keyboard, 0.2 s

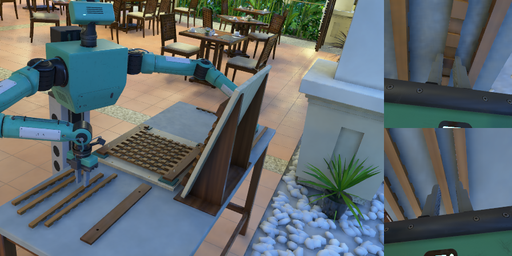R -321 808 1126, 0 100 0, 90 0 -43, 26. L 395 849 1695, 0 100 0, 90 0 -43, 17. Base. Camera 863, 5 43 90, 99 -13 0

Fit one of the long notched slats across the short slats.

L> r17 x8
